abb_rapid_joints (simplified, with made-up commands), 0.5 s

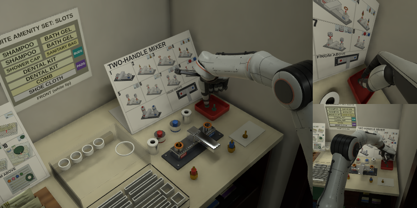R joints 14 32 86 -53 48 58, 731 -247 55, -1 0 -100, 51 -86 -1, 0, tips 22 54 177, 23 78 179, 9 62 97, -14 58 86, -30 57 78. Torso joints 408. Base. Camera -11 595 964, 61 -47 -64, -64 -76 -6
MoveAbsJ [13.9,32.2,86.0,-52.7,48.3,58.3], v10, fine, tool0;
g_MoveTo 0.0;
Set_thumb [22.1,53.7,177.3];
Set_index [22.9,77.9,178.7];
Set_middle [8.7,62.0,97.3];
Set_ring [-14.4,57.9,86.0];
Set_little [-30.3,56.8,77.9];
Set_torso [407.9];
Set_base [0.0,0.0,0.0];

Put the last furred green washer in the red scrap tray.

MoveAbsJ [13.9,32.6,86.3,-53.1,47.6,59.5], v10, fine, tool0;
Set_thumb [22.4,59.1,176.0];
Set_index [23.2,73.2,177.6];
Set_middle [8.7,62.0,97.1];
Set_ring [-14.7,58.3,85.9];
Set_little [-29.8,56.7,78.2];
